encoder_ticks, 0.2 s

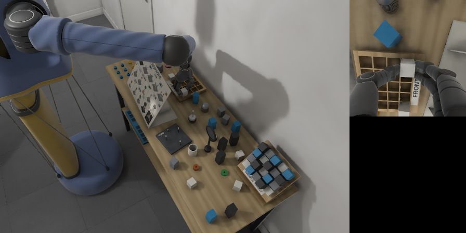R joints 88 33 -122 93 -57 -4 -37, 758 -220 65, 0 0 -100, -99 -11 0, 30, tips 0 -27 176, 15 25 178, -15 25 178. Torso joints 893. Base. Camera 246 -1256 1296, 24 56 -79, 92 -40 0
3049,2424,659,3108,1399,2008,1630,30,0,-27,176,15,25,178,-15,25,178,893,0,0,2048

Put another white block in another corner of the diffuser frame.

3043,2422,658,3102,1404,2005,1627,15,0,-4,167,15,7,172,-15,7,172,893,0,0,2048
